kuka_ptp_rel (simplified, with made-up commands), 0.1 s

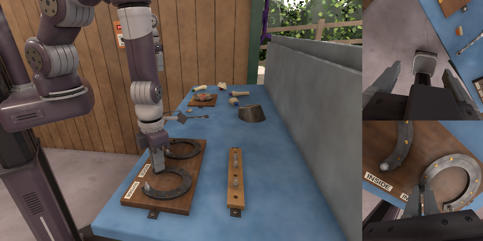R joints 54 44 12 125 87 0 39, 236 -424 45, 0 1 -100, 2 -100 -1, 12. L joints -9 33 7 87 0 53 9, 508 113 238, 0 0 -100, 0 -100 0, 94. Torso joints 820. Base. Camera 73 -873 390, 45 80 -40, 85 -52 -8

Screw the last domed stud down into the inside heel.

R: PTP_REL {A1 0.03, A2 0.28, A3 -0.47, A4 0.24, A5 4.89, A6 0.03, A7 5.42}
R: GRIP(0.0)
